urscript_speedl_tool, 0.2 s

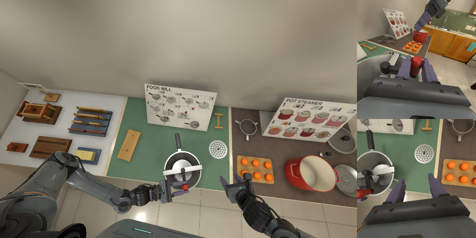R 237 707 -23, -8 86 50, 99 0 16, 60. L 33 756 -63, 98 15 16, 16 0 -99, 31. Base. Camera 942, 0 93 36, 100 0 0

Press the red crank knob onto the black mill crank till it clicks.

speedl(in_tool([0.000, 0.000, 0.000, 0.00, 0.00, 0.00]), a=5) # right
rq_move(92) # right
speedl(in_tool([-0.021, 0.000, 0.003, 0.00, 0.00, 0.00]), a=5) # left
rq_move(198) # left
set_base([0.000, 0.000, 0.00])
